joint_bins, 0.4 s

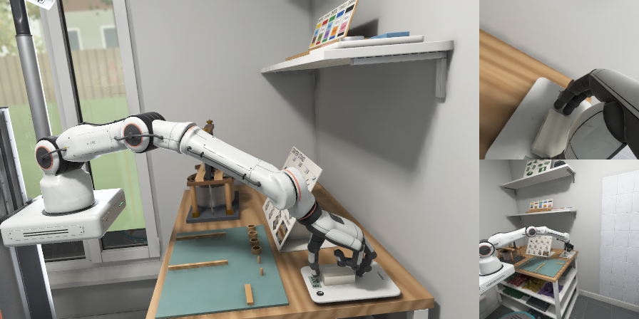R joints 28 73 41 24 47 -60, 846 -290 51, 0 16 -99, 100 -1 0, 90, tips 21 11 177, 34 122 178, 9 123 178, -14 57 93, -30 55 84. Torso joints 586. Base. Camera 589 -1141 554, 3 98 -21, 100 -5 -8

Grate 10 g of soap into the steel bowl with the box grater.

127 117 132 116 132 145 159 128 130 128 128 126 128 128 127 128 128 128 128 128 128 128 128 128 128 128
